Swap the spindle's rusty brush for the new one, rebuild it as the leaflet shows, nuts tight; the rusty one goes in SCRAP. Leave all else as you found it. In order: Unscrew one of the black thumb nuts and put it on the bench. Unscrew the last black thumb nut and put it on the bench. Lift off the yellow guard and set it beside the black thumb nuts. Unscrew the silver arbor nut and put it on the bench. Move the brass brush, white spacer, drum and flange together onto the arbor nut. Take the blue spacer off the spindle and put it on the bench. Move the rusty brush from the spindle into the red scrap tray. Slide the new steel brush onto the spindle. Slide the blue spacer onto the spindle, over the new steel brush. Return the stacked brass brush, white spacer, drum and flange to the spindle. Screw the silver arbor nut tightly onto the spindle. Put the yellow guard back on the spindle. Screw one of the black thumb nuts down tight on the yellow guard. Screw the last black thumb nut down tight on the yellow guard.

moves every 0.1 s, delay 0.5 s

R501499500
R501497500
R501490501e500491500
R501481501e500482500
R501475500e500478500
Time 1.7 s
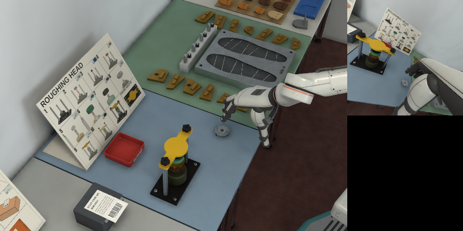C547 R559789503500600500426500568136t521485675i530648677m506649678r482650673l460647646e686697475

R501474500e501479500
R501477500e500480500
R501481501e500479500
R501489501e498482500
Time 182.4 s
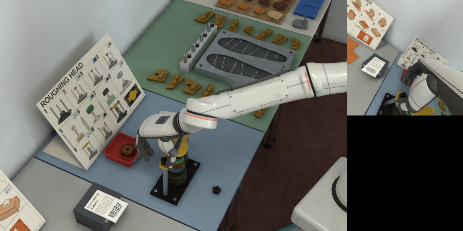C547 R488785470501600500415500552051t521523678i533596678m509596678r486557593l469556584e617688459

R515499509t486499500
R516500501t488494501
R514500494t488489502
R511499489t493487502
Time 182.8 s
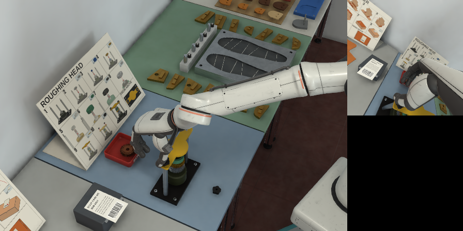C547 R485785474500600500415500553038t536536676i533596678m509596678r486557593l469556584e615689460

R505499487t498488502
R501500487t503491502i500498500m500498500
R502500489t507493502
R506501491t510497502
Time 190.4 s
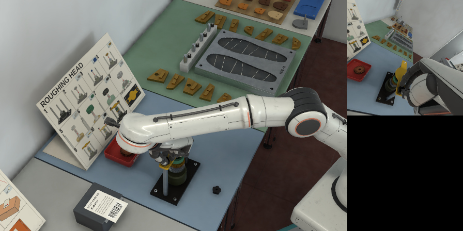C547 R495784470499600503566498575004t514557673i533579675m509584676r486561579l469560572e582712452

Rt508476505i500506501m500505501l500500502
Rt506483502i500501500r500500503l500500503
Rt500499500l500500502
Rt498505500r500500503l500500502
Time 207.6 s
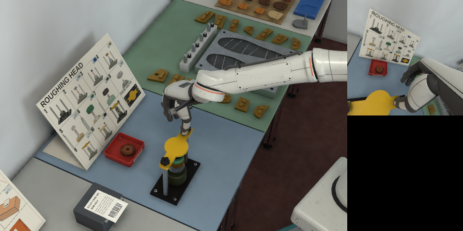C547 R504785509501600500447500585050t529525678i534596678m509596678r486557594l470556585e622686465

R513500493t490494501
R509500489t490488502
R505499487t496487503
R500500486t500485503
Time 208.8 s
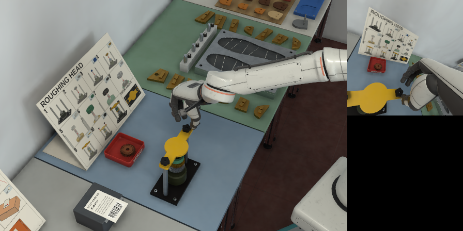C547 R511785507500600501446500584032t510541675i534595678m509595678r486557594l470556585e628685464

hold
R501499500500499500500t499501500
R501499500500490500500
R501499500500480500500t500503500i500498500m500498500
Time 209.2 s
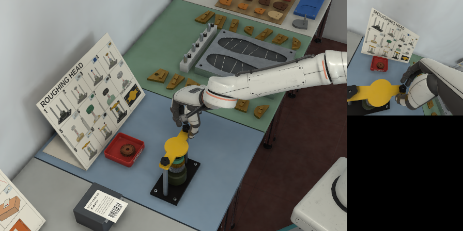C547 R512786503500600501447499585037t525536678i534594678m509594678r486557594l470556585e630684463

R502498501500476500500t500506500i500495500m500493500
R502499501499478501500t500506500i500495500m500495500
R501498502499487501500t500505500i500495500m500495500
Rt500505500i500495500m500501500
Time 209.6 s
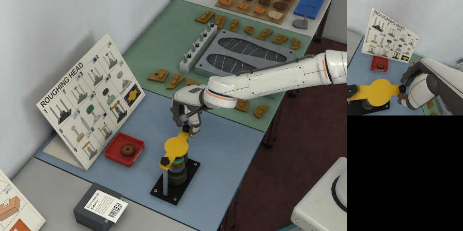C547 R512786503500600501445500583035t522538677i534594678m509594678r486557594l470556585e630684463

Rt500506498i499497499m500498499r500500499
R502499500500500501500t501521493i498491497m499491496r500501496l500500497
Rt502526491i498489496m499488496r500500496l501500496
Rt502522492m499491496r500500496
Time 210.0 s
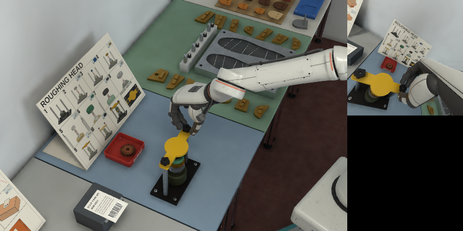C547 R512786503501600500421500562024t522544677i534590678m509589678r486557594l470556585e634683463

R501499501500501500500t502526490i498486495m500489495r500500496l501501496
R501499501500507500500t502528490m500488495r500500496
R501498500500516500500t502532488i497484495m500487495r500501496l501501497
R501498500500527500500t503534487i497484494m499486494r500501496l500501497
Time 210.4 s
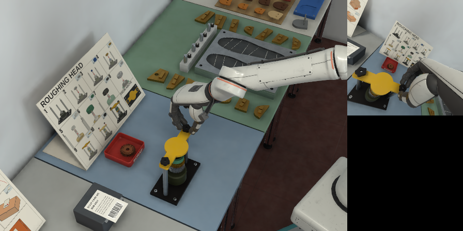C547 R512786503500600500420500561020t522547676i534589678m509587677r486557591l470556583e635683463

R501499500500536500500t505532488r500501496l500501497
R501498501500543499500t507530489i497486495m499486494r500501496l500501497
R501498501500546499500t508529489i497487496r499501497l500501497
R501499501501547499500t508528490i497488496m499487494l500501497
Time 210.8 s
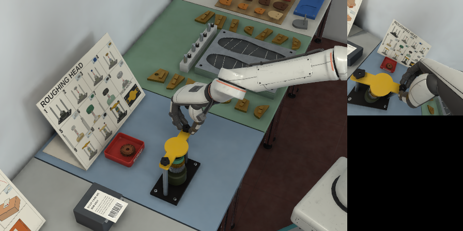C547 R512786503500600500425500567019t521547676i534587678m509587677r486557587l470557578e635683463

R502499501500548498500t511528490i498489496r499502498
R502499501499549498500t512526491i498490496m500488495
R502499501499548498500t514526491r500502499
R500498501500547499500t516525492m500492497
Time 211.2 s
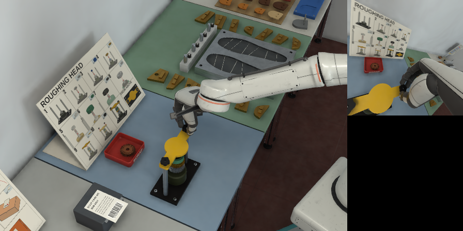C547 R512786503499600500473500596018t517547676i534586677m509587677r486558582l470558575e625685463

R499499501499548499500i497488496
R498499503499544499500t519523493m499495498
R499501504499540499500t518521493
R500502503499529500500t511510498i498493498m500497499
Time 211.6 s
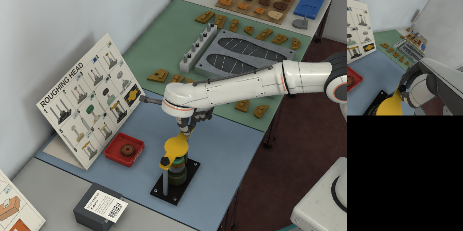C547 R512786504499600501543499590016t513548675i535586677m509584676r486560580l469559572e605693463

R501505504498514500500t499496501i500501500m501500500
Rt496492502i501503501m500501500
Rt497491502i501504501m500501500
Rt498491502i501504500m500502499
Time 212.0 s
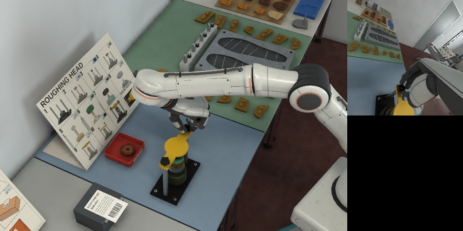C547 R512785503500600502590499543011t513553674i535587677m508583676r486561580l469559572e587707468

Rt499490502i500504500m500503500
R501505500500499499500t502480503i500508500m500510501r500498503l500499502
Rt506475505i499506501m500510502r500497509l501497508
Rt509472505r500499507l500499506
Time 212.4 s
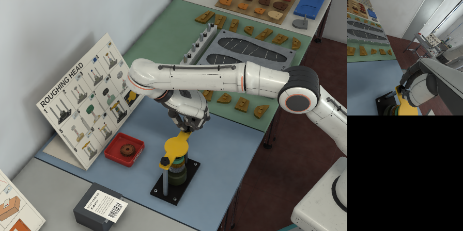C547 R512784504500600501597500524008t514557673i535587677m509584676r486561580l469559572e582712472

Rt509480504r500499504l500499503
R501497500499497500500t503500501r500500503l501498504
R502491500500493500500t500507500
R502485500500486500500t498509499r500500503l501499505
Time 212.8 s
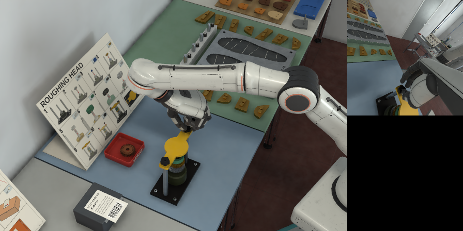C547 R512784504500600502597499524018t514553672i535594678m508591676r486559581l469558573e582713472

R503478499500477500500m500501500r500500503
R507473496500468500500t499496500i499505500m500507501r500500503
R512472491500461500500t500489500i499511500m500512501
R517475488500457501500t500484500i500516500m500516500r500499502
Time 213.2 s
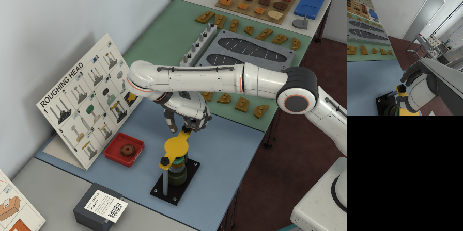C547 R512785504501600501596499527044t523530678i534596678m509595677r486558589l469555580e582713472

R520480487500458501500t500484500i500516500m500515500
R522484485501459500500
R523487484501460500500
R524489483500461501500
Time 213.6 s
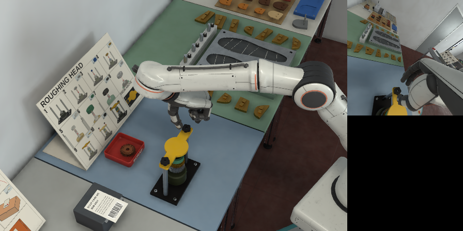C547 R513776503501600501579499562044t521534677i534599678m509599678r486558592l470555584e590705468

R525490483500461501500
R526491482500459500500
R528491481500459500500
R528492481499459501500l500500501
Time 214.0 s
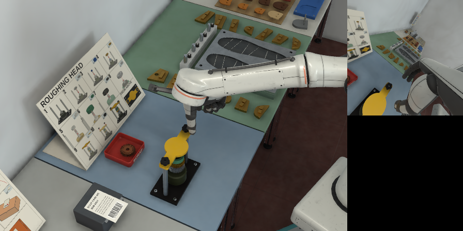C547 R521768497501600501526499597078t521517677i534617678m509616678r486557594l470555584e615689461

R526494483499462501500
R519495488500473501500
R512497493499484501500
R505499498499493500500
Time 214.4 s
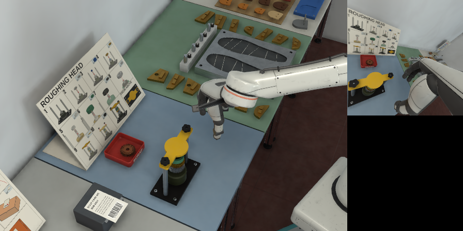C547 R531765489501600501466499594080t521516677i533617678m509617678r486557594l470555584e645682460

hold
hold
hold
R501499500
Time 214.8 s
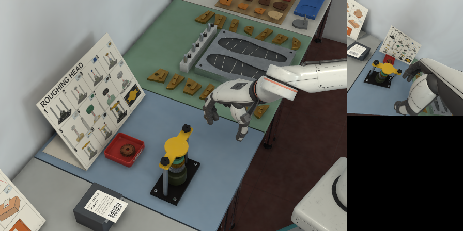C547 R541763483500600502426499567080t521516677i533617678m509617678r486557594l469555585e670685459

hold
hold
hold
hold
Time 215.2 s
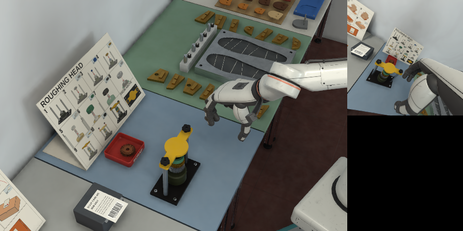C547 R541763483500600501423499564080t521516677i533617678m509617678r486557594l469555585e672686458

hold
hold
hold
hold
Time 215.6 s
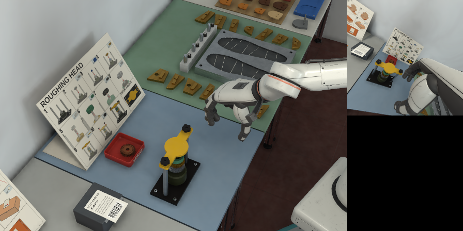C547 R541762482500600501424500564080t521516677i533617678m509617678r486557594l469555585e672686458

hold
hold
hold
hold
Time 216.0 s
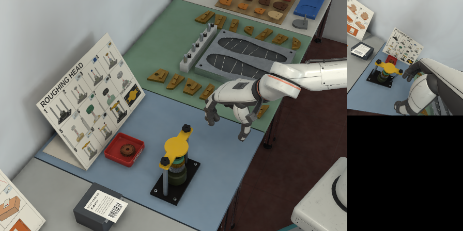C547 R541762482500600501424500564080t521516677i533617678m509617678r486557594l469555585e672686458

done
